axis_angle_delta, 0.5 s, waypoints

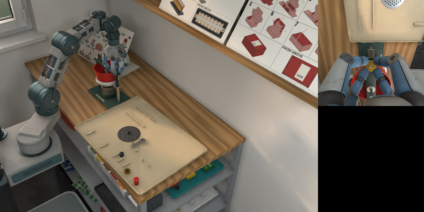R 583 120 229, 0 0 -100, -74 67 0, 22, tips 0 -21 156, 20 0 157, 0 19 156, -20 0 156. Base. Camera -184 -1283 1263, 47 62 -63, 80 -60 1

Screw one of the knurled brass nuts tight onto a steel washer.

position: 0.0 0.0 0.0; rotation: 0.00 0.00 1.00 7.0; gripper: 2.7; thumb: 0.0 -0.2 0.0; index: 0.2 0.0 0.0; middle: 0.0 0.2 0.0; ring: -0.2 0.0 0.0
base: 0.0 0.0 0.0
